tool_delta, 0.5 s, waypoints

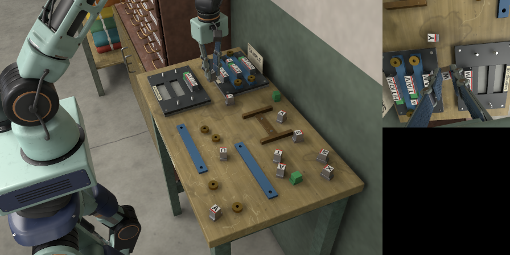R 6 668 982, 0 100 0, -87 0 -49, 20. Base. Camera 1622, -6 68 73, 100 9 0

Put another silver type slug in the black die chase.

R409572503499500517495 B500500500
